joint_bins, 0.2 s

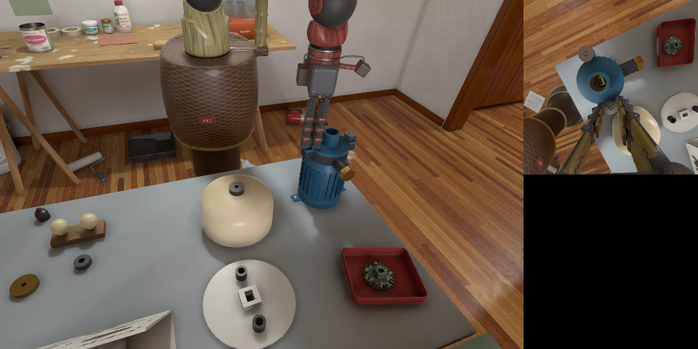R joints -29 19 30 85 0 46 123, 556 291 202, 0 0 -100, 100 -8 0, 25. Torso joints 261. Base. Camera 1147 142 583, -76 5 -64, 4 100 3

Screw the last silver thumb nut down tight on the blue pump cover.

128 128 128 128 128 128 199 69 128 128 128 128
